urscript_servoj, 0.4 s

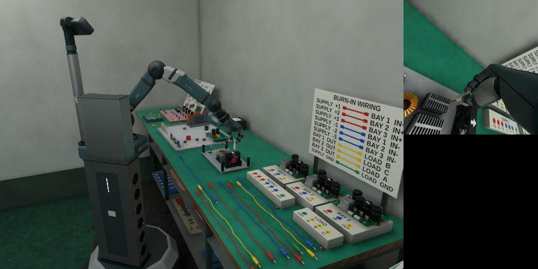R joints 75 31 98 13 -9, 233 -592 931, -9 -3 -100, 39 -92 0, 6, tips 15 34 124, 21 56 126, 5 54 125. Torso joints 581. Base. Camera -1328 -917 1527, 90 30 -33, 31 -95 -3
servoj([1.3008, 0.5406, 1.7184, 0.2347, -0.1633])
rq_move(240)
set_thumb([0.015, 0.034, 0.124])
set_index([0.021, 0.056, 0.126])
set_middle([0.005, 0.054, 0.125])
set_torso([0.581])
set_base([0.000, 0.000, 0.0000])

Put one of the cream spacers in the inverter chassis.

servoj([1.3215, 0.5628, 1.6774, 0.2496, -0.1669])
rq_move(255)
set_thumb([0.016, 0.039, 0.123])
set_index([0.020, 0.052, 0.124])
set_middle([0.005, 0.053, 0.124])
set_base([0.000, 0.000, 0.0001])
